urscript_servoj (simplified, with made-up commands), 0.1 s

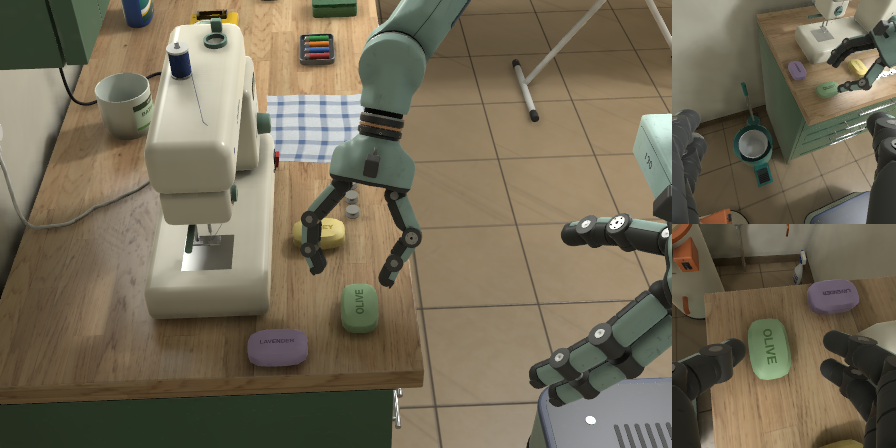R joints -12 47 4 94 12 28 2, 676 75 75, 23 56 -80, 96 -25 10, 73, tips 0 -48 177, 15 47 178, -15 48 178. L joints -7 -20 -25 133 12 29 24, 477 342 284, 69 -29 -66, -31 -95 9, 152, tips 0 92 177, 15 -91 178, -15 -91 178. Torso joints 539. Camera 703 875 891, 0 -73 -68, -100 3 -3
right: servoj([-0.2174, 0.8184, 0.0748, 1.6372, 0.2099, 0.4811, 0.0291])
right: rq_move(132)
right: set_thumb([0.000, -0.048, 0.177])
right: set_index([0.015, 0.047, 0.178])
right: set_middle([-0.015, 0.048, 0.178])
left: servoj([-0.1171, -0.3505, -0.4372, 2.3286, 0.2129, 0.5118, 0.4121])
left: rq_move(0)
left: set_thumb([0.000, 0.092, 0.177])
left: set_index([0.015, -0.091, 0.178])
left: set_middle([-0.015, -0.091, 0.178])
set_torso([0.539])

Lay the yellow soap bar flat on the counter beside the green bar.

right: servoj([-0.2907, 0.7736, -0.0185, 1.7027, 0.2737, 0.3761, 0.1822])
right: rq_move(130)
right: set_thumb([0.000, -0.049, 0.177])
right: set_index([0.015, 0.048, 0.178])
right: set_middle([-0.015, 0.049, 0.178])
